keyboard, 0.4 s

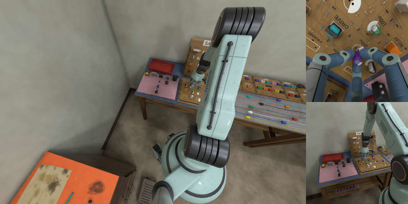R 338 682 544, 0 100 0, -100 0 1, 11, tips 0 -13 146, 12 7 146, -12 7 146. Base. Head -32 61. Camera 728, 0 87 48, 100 0 0

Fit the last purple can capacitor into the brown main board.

> f12 w1 k1 e1 x11
